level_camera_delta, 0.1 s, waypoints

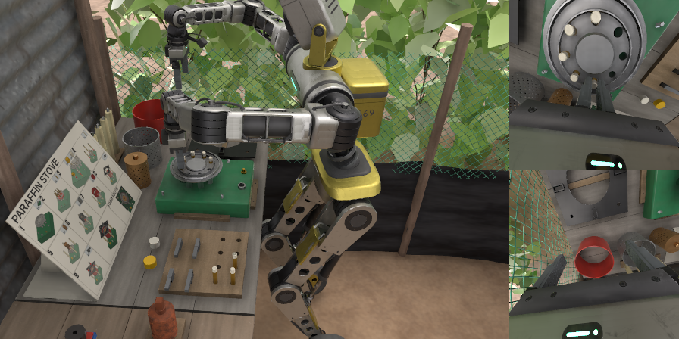R -244 711 1458, 0 100 0, -7 0 -100, 110. L -218 832 1129, 0 100 0, 12 0 -99, 10. Base. Camera 947, 0 60 80, 100 0 0

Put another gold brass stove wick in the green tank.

R500500500499500499500 L500499500499499500513
